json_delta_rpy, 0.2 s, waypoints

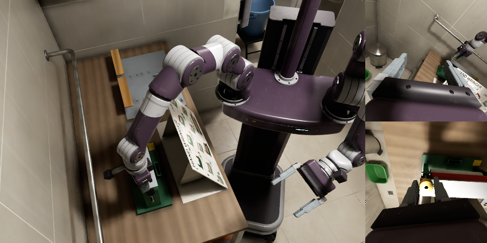R 442 -434 217, -1 -1 -100, -70 -71 1, 38. L 446 15 344, 63 -71 -32, -63 -70 34, 94. Base. Camera 849 -165 1170, -58 -16 -80, -23 97 -3

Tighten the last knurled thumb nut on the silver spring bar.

{"right": {"position": {"x": -0.3, "y": -0.4, "z": -0.2}, "rotation": {"roll": 0.0, "pitch": 0.1, "yaw": 0.1}, "grip": 0.23}}
